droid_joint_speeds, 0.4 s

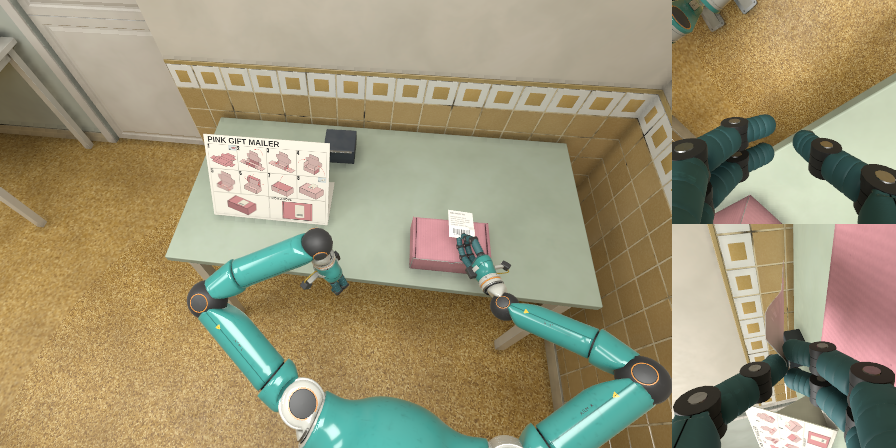R joints 138 77 -112 121 -5 -38 -60, 657 -92 159, 85 49 -19, -20 -3 -98, 0, tips 0 -6 145, 12 7 146, -12 7 146. L joints 126 93 -61 119 120 -100 -62, 418 247 172, 2 -12 -99, 54 84 -9, 12, tips 0 15 146, 12 -14 147, -12 -14 147. Torso joints 311. Base. Camera 44 100 1174, 48 16 -86, 27 -96 -3

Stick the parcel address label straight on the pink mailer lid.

[-0.04, 0.00, 0.01, 0.00, -0.05, 0.00, 0.02, 1.00, 0.000, 0.000, 0.000, 0.000, 0.000, 0.000, 0.000, 0.000, 0.000, -0.03, -0.46, -0.01, -0.33, -0.38, 0.35, -0.14, 0.90, 0.000, 0.000, 0.000, 0.000, 0.000, 0.000, 0.000, 0.000, 0.000, -0.001, 0.000, 0.000, 0.000]
